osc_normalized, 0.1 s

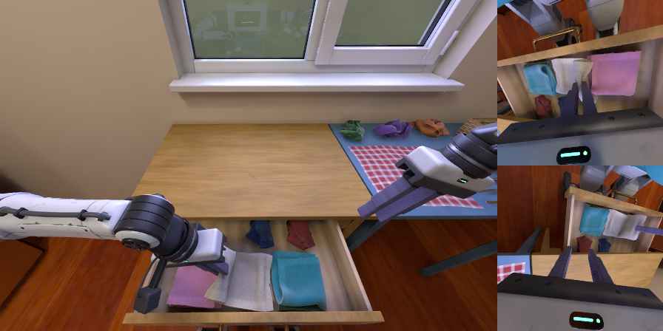R 347 -281 942, 0 33 -94, 0 94 33, 42. L 271 68 810, 0 -30 -95, 1 95 -30, 9. Base. Head 0 45. Camera 151 0 1289, 71 0 -71, 0 -100 0

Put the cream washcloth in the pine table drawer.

[0.000, 0.000, 0.000, 0.000, 0.000, 0.000, 0.34, 0.002, -0.029, 0.002, 0.082, -0.002, -0.001, 0.92, 0.000, 0.000, 0.000, 0.000, 0.000]
